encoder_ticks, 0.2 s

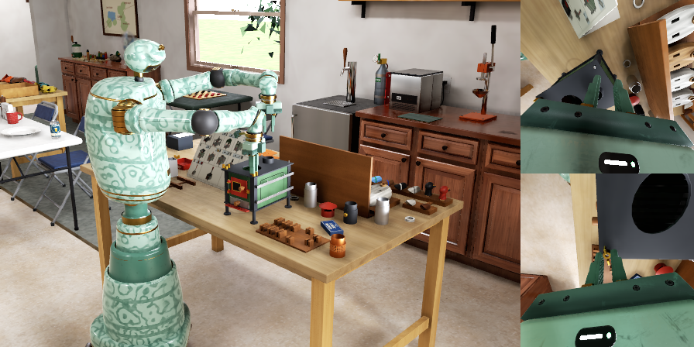R joints 98 27 -99 89 124 -100 118, 506 -125 227, -1 0 -100, 45 89 -1, 14. L joints 109 24 -100 69 -113 110 105, 571 167 323, 1 1 -100, 99 11 1, 24. Torso joints 379. Base. Camera 524 -2159 872, 0 95 -31, 100 0 0
3167,2359,922,3056,3458,913,3393,14,3284,2324,908,2835,765,3297,3238,24,379,0,0,2048

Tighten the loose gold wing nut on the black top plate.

3167,2359,922,3056,3458,913,3394,14,3285,2323,907,2834,765,3298,3238,19,379,0,0,2048
